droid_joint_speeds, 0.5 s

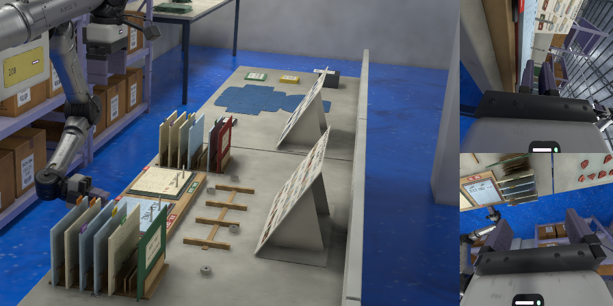R joints 106 60 -82 118 108 -105 62, 419 -280 540, 0 0 -100, 0 -100 0, 94. L joints 4 36 -89 104 -80 -85 21, 245 137 65, 99 -1 -12, 12 0 99, 13. Torso joints 497. Base. Camera 922 -1574 862, -17 93 -33, 98 20 6

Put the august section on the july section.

[0.00, 0.00, 0.00, 0.00, 0.00, 0.00, 0.00, 0.00, 0.28, 0.23, 0.01, 0.48, 0.65, 0.49, -0.32, 0.74, 0.000, 0.000, 0.000, 0.000]
